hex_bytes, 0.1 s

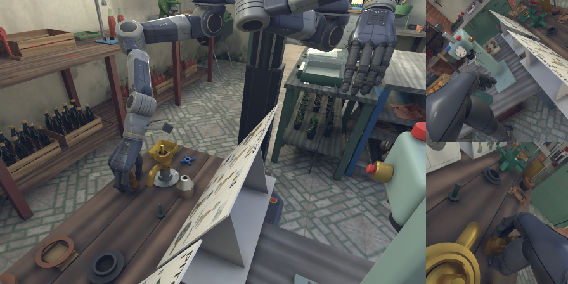R -224 521 535, 1 100 0, -35 0 -94, 32, tips 15 24 124, 24 71 125, 6 71 124, -9 40 62, -21 40 56. L 307 171 520, 0 100 0, 41 0 91, 96, tips 15 12 123, 21 -106 124, 4 -106 125, -13 -107 122, -28 -104 102. Base. Camera 546, 2 56 83, 100 -4 0

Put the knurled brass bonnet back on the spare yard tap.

8008007A58068027E3D227F47F48017FF80C8008008008008018007ED800800800800800800800800800000800800800800800800800800800800800800800800800800800800
